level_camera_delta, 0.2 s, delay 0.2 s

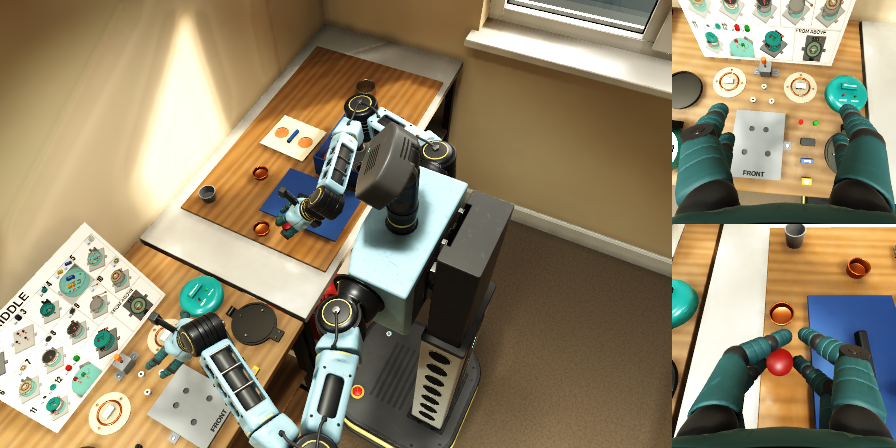R -233 1205 860, -60 74 31, 47 0 88, 6, tips 19 1 127, 19 22 131, -19 17 133, -19 -27 132. L -442 1104 467, -56 79 26, 42 0 91, 112, tips 19 66 131, 19 -66 131, -19 -66 131, -19 66 131. Base. Camera 1316, -6 82 57, 100 7 0

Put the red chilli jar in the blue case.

R530436566486513475499t500500500i500500500m500495499r500503499 L500500500500500500500 B500500500
